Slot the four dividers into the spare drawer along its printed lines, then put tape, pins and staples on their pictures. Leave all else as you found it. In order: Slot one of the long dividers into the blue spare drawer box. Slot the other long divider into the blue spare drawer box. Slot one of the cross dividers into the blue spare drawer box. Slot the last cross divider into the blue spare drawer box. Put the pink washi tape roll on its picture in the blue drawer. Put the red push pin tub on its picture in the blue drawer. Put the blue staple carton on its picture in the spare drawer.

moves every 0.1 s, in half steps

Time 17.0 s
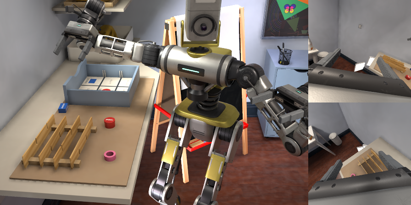C528 R421609544459564435416500554110e424622629 L575621465409507460460500592110e629684514

L502498502
hold
hold
hold
hold
R492516501502498498460
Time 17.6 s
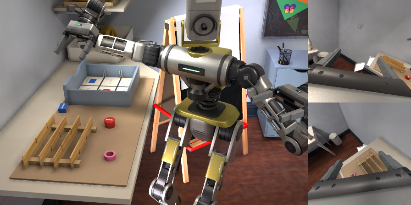C528 R421609545459564435416500554110e424622630 L575621465409507460460500592110e629684514

R480536501504494499460
R461564502507488497460
R449588502509484495500
R441604503509482493500
R437610502511482494460
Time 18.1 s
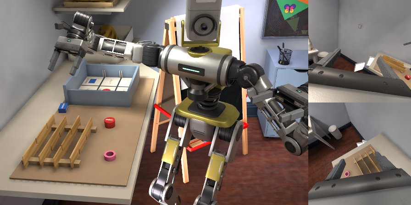C528 R411627545469570436410500544074e426630640 L575621465409507460460501592110e629684514

R437610504511482496460
R437610504511480496461
R436610506511480496500
R437610504513482496500
R437610504512482498500
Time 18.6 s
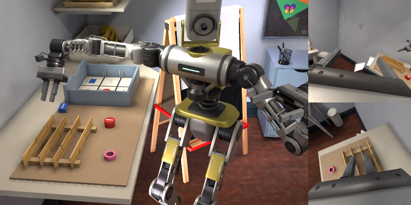C528 R393657546483578439404501527026e427635644 L575621465409507460460501592110e629684514

R437608504512480498500
R442598505510482500500
R451582502508486499500e489510468
R465558502506490499500
R479534503504494501500
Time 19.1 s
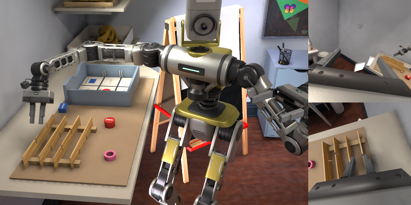C528 R379681547494583445401501513026e424639636 L575621465409507460460501592110e629683514

R491518503
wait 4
R500498500
hold
R500498500
hold
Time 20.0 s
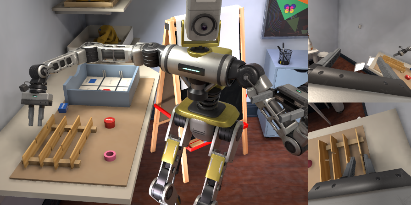C528 R378683547494584445401500512026e424639635 L575621465409507460460500592110e629684514

hold
hold
R501522504502500500500
R501544508
R499560508
R499564508
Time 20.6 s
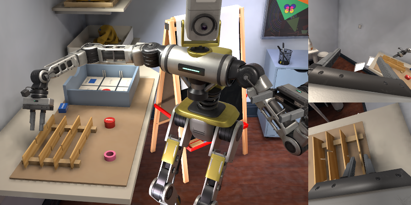C528 R378689548494584446401500512026e424641636 L575621465409507460460501592110e629684514

R501562504
R500554502
R500538500
R500524500
R500512500
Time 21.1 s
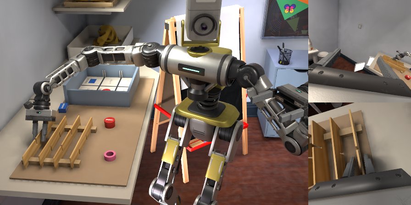C528 R378704549494584446401500512026e424644635 L575621465409507460460501592110e629684514

hold
hold
R500498500500498500474
hold
R500500500500500500500
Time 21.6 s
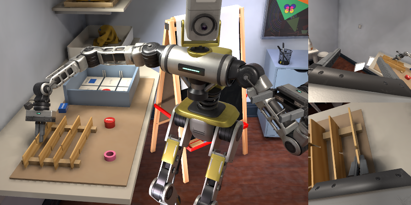C528 R378704549494584446401500511005e424644635 L575621465409507460460501592110e629684514

hold
R500498500
R500490500
R500478500
R500458500
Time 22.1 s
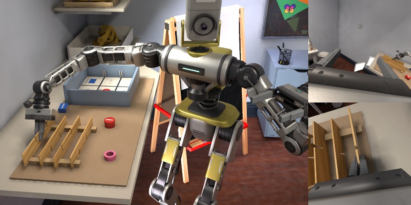C528 R378701549494584446401500511005e424643635 L575621465409507460460501592110e629684514

R500442500
R500434500
R500436500
R500452500
R500472500
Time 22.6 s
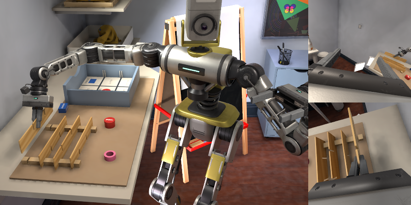C528 R378687549494584446401500511005e424640636 L575621465409507460460501592110e629684514

R500486500
R500496500
hold
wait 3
R500502500
hold
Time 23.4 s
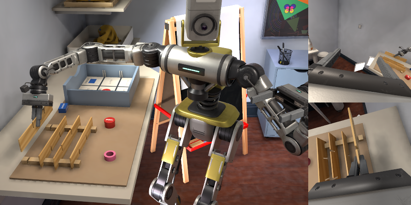C528 R378685549494584446401500511005e424640636 L575621465409507460460501592110e629684514

hold
hold
R504494513500508500500
R507488530500520500500
R513478555500536500500
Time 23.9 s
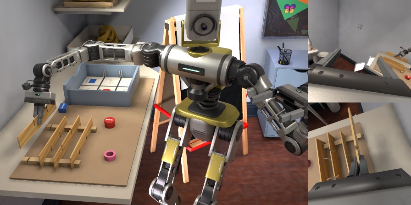C528 R379684553488584447402500522005e426639640 L575621465409507460460501592110e629684514

R518470576500550500500
R520464588500558500500
R524464593500562500500
R525466595500564500500e547488572
R525466597500564500500e549494563
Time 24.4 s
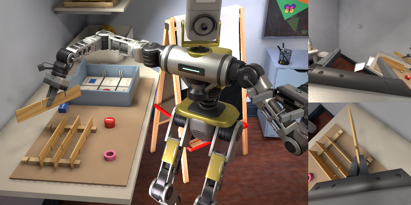C528 R384675575463584459425499566005e437633662 L575621465409507460460501592110e629684514

R525472599498564498500e550494557
R526480601500564498500
R528488604500564498500
R528496604500562498500
R529500606500562498500
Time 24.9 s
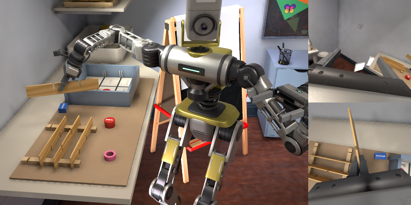C528 R392670606446584489480500598005e451631676 L575621465409507460460501592110e629684514

R531504606500564500500e551492533
R531504606500564500500e550500530
R533502607500564498500
R535502607500564498500
R536504605500562500500
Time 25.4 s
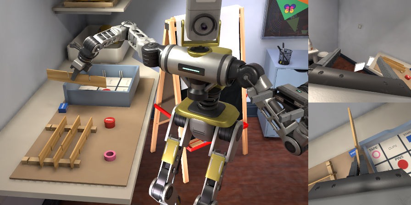C528 R401671632448584518533501594005e466629684 L575621465409507460460501592110e629684514

R536502605500562500500e550494518
R538502605500564498500e542498513
R538502603500564498500e542496513
R538502601500562500500e543496511
R540502602502562500500e539496508
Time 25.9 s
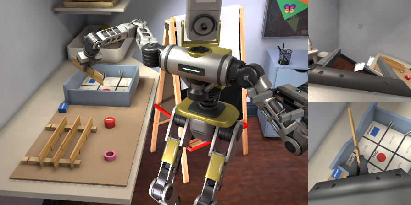C528 R412672663469584545583501555005e479628688 L575621465409507460460500592110e629683514

R541504600502562500500e539496508
R536508591500558500500e530498505
R532514576500552500500e522486502
R522528552500540500500e507476497
R515538531500530498500
